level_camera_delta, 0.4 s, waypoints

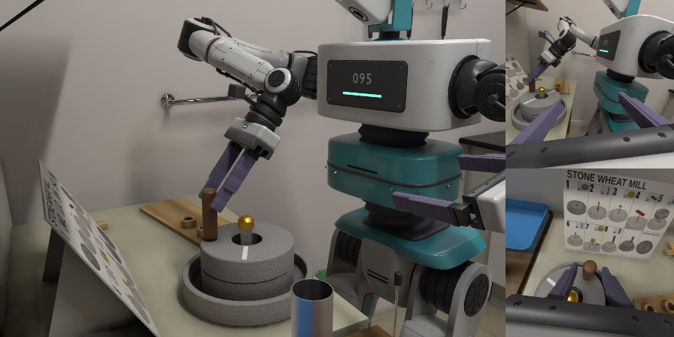R -86 283 802, -56 79 -27, -43 0 90, 54. L 278 212 658, -36 17 92, 87 -30 40, 128. Base. Camera 476, -1 27 96, 100 3 0

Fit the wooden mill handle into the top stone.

R535433515500500500500 L500500500 B500500500
